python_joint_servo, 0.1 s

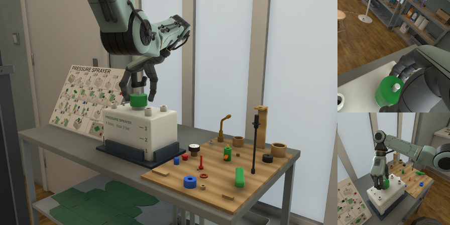R joints -73 31 69 38 -111 -87, 125 518 194, -2 -15 -99, -99 12 0, 61, tips 19 16 149, 31 96 150, 9 96 150, -14 49 80. Torso joints 813. Base. Camera 301 -458 385, -7 97 -24, 100 7 -1
arm.servo_j([-1.268, 0.537, 1.205, 0.657, -1.938, -1.515])
arm.gripper.move(0.061)
arm.move_thumb(0.019, 0.016, 0.149)
arm.move_index(0.031, 0.096, 0.150)
arm.move_middle(0.009, 0.096, 0.150)
arm.move_ring(-0.014, 0.049, 0.080)
torso.move(0.813)
base.move(0.000, 0.000, 0.000)

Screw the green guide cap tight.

arm.servo_j([-1.275, 0.551, 1.182, 0.646, -1.957, -1.548])
arm.gripper.move(0.060)
arm.move_thumb(0.019, 0.017, 0.149)
arm.move_middle(0.008, 0.096, 0.150)
arm.move_ring(-0.014, 0.049, 0.079)
